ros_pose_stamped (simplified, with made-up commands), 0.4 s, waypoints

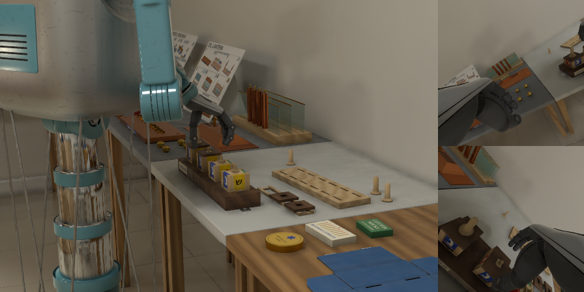R 315 -168 110, -3 -9 -100, 85 -52 2, 70, tips 15 2 124, 21 86 126, 4 87 126. L 338 285 217, 0 -15 -99, -94 34 -5, 12, tips 15 -33 124, 21 -60 126, 4 -61 125. Base. Camera -1142 -1380 553, 75 61 -23, 63 -78 -3
right_pose: {position: {x: 0.3145, y: -0.1682, z: 0.1102}, orientation: {x: 0.872, y: 0.488, z: -0.033, w: 0.032}}
right_gripper: {position: 0.0698}
right_thumb: {thumb_x: 0.0153, thumb_y: 0.0018, thumb_z: 0.1243}
right_index: {index_x: 0.0211, index_y: 0.0865, index_z: 0.1256}
right_middle: {middle_x: 0.0041, middle_y: 0.0866, middle_z: 0.1255}
left_pose: {position: {x: 0.3378, y: 0.2851, z: 0.2173}, orientation: {x: 0.570, y: -0.818, z: 0.063, w: 0.043}}
left_gripper: {position: 0.0123}
left_thumb: {thumb_x: 0.0152, thumb_y: -0.0332, thumb_z: 0.1242}
left_index: {index_x: 0.0213, index_y: -0.0604, index_z: 0.1256}
left_middle: {middle_x: 0.0044, middle_y: -0.0606, middle_z: 0.1250}
base: {forward: 0.0000, left: 0.0000, turn_left: 0.000}

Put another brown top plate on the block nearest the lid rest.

right_pose: {position: {x: 0.2954, y: -0.3050, z: 0.1189}, orientation: {x: 0.867, y: 0.497, z: -0.015, w: 0.012}}
right_gripper: {position: 0.0715}
right_thumb: {thumb_x: 0.0153, thumb_y: 0.0038, thumb_z: 0.1243}
right_index: {index_x: 0.0210, index_y: 0.0899, index_z: 0.1254}
right_middle: {middle_x: 0.0042, middle_y: 0.0896, middle_z: 0.1254}
left_pose: {position: {x: 0.3376, y: 0.2851, z: 0.2174}, orientation: {x: 0.570, y: -0.818, z: 0.063, w: 0.043}}
left_gripper: {position: 0.0119}
left_thumb: {thumb_x: 0.0153, thumb_y: -0.0327, thumb_z: 0.1242}
left_index: {index_x: 0.0213, index_y: -0.0611, index_z: 0.1256}
left_middle: {middle_x: 0.0044, middle_y: -0.0607, middle_z: 0.1250}
base: {forward: 0.0000, left: -0.0001, turn_left: -0.001}
